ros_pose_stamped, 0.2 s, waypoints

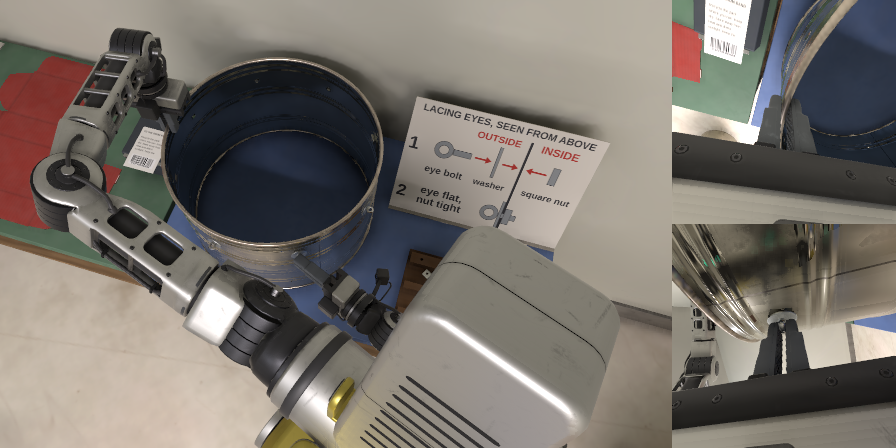R 209 299 206, 0 100 -1, 0 -1 -100, 6. L 247 677 265, -1 1 -100, 47 -88 -1, 8. Base. Camera -7 46 1117, 32 25 -91, 64 -77 1
right_pose: {position: {x: 0.2094, y: 0.2994, z: 0.2056}, orientation: {x: -0.709, y: 0.000, z: -0.001, w: 0.705}}
right_gripper: {position: 0.0063}
left_pose: {position: {x: 0.2474, y: 0.6767, z: 0.2650}, orientation: {x: -0.970, y: -0.243, z: 0.002, w: 0.004}}
left_gripper: {position: 0.0081}
base: {forward: 0.0000, left: 0.0000, turn_left: 0.000}

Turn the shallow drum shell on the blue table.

right_pose: {position: {x: 0.1915, y: 0.3117, z: 0.2046}, orientation: {x: -0.709, y: -0.002, z: 0.004, w: 0.706}}
right_gripper: {position: 0.0000}
left_pose: {position: {x: 0.2620, y: 0.6811, z: 0.2670}, orientation: {x: -0.981, y: -0.196, z: 0.000, w: 0.000}}
left_gripper: {position: 0.0002}
base: {forward: -0.0001, left: 0.0000, turn_left: 0.000}
